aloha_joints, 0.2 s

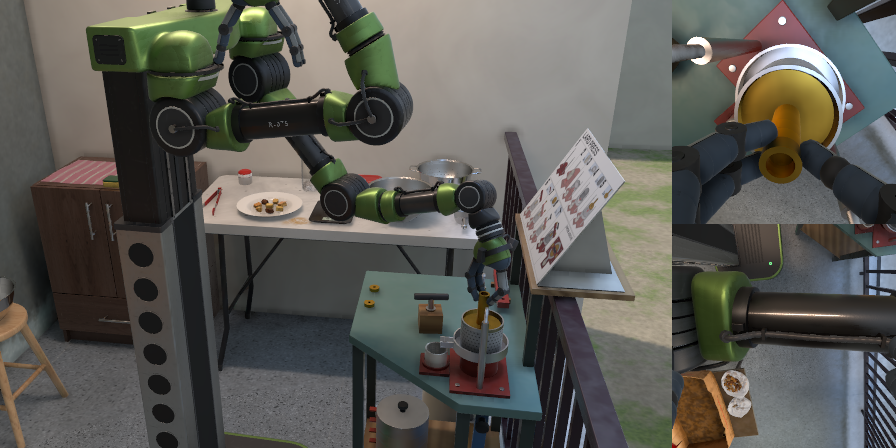R joints 6 91 122 4 108 -3, 237 -246 1569, 0 0 -100, 100 0 0, 126, tips 0 -75 146, 12 74 147, -12 74 147. L joints -20 37 71 15 -74 157, 677 -30 1004, -6 3 -100, 72 -69 -6, 14, tips 0 17 144, 12 -13 146, -12 -15 146. Torso joints 699. Base. Camera 607 -1381 1762, -18 90 -40, 98 20 -1
[-0.357, 0.640, 1.246, 0.265, -1.299, 2.745, 0.11, 0.000, 0.017, 0.144, 0.012, -0.013, 0.146, -0.012, -0.015, 0.146, 0.106, 1.584, 2.124, 0.071, 1.880, -0.060, 1.00, 0.000, -0.075, 0.146, 0.012, 0.074, 0.147, -0.012, 0.074, 0.147, 0.699, 0.000, 0.000, 0.000]

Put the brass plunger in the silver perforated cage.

[-0.357, 0.625, 1.179, 0.272, -1.219, 2.721, 0.00, 0.000, -0.010, 0.130, 0.012, 0.008, 0.136, -0.012, 0.009, 0.135, 0.106, 1.584, 2.125, 0.071, 1.880, -0.060, 1.00, 0.000, -0.075, 0.146, 0.012, 0.074, 0.147, -0.012, 0.074, 0.147, 0.700, 0.000, 0.000, 0.000]
